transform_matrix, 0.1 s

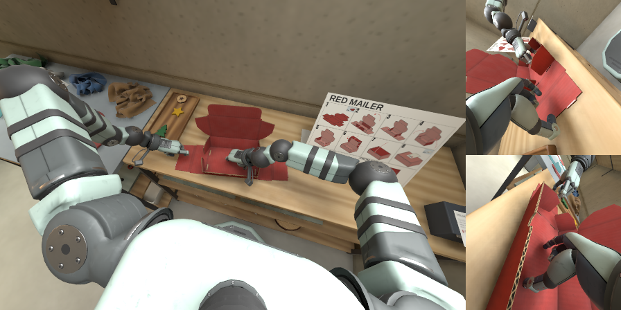R 414 100 793, 12 -3 -99, 22 98 0, 47, tips 11 -1 104, 13 81 105, 5 37 63, -8 34 55. L 374 344 807, 17 -9 -98, -27 95 -14, 28, tips 13 -11 91, 13 -68 91, 5 -37 62, -8 -34 55. Base. Head 17 62. Camera 112 20 1461, 45 14 -88, 30 -95 0
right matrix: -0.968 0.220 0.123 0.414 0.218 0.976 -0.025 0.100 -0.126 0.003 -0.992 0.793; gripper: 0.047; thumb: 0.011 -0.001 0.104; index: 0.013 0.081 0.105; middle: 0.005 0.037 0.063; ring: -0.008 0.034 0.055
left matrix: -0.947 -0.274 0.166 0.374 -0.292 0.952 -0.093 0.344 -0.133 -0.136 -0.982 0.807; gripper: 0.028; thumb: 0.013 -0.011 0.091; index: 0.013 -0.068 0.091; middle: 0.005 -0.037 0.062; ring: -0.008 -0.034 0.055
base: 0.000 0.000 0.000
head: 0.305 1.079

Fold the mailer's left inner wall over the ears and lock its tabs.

right matrix: -0.969 0.217 0.120 0.414 0.216 0.976 -0.020 0.098 -0.122 0.007 -0.993 0.782; gripper: 0.032; thumb: 0.012 0.009 0.104; index: 0.013 0.078 0.105
left matrix: -0.947 -0.274 0.164 0.374 -0.292 0.952 -0.093 0.343 -0.131 -0.136 -0.982 0.793; gripper: 0.029; ring: -0.008 -0.033 0.055
